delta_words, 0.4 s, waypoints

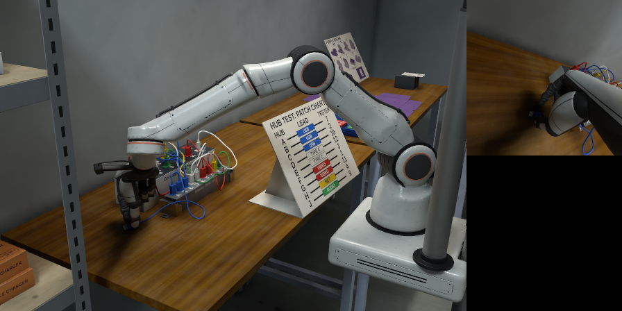R -269 655 1239, 1 100 -1, -40 1 92, 13, tips 21 42 177, 31 89 178, 2 62 106, -15 58 94, -30 55 85. Base. Camera 1560, 0 36 93, 100 -1 0

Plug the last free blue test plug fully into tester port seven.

R down 1 tipaway 0 close 3t501500500i503494500m504500500r501500500l500500500 B500500500
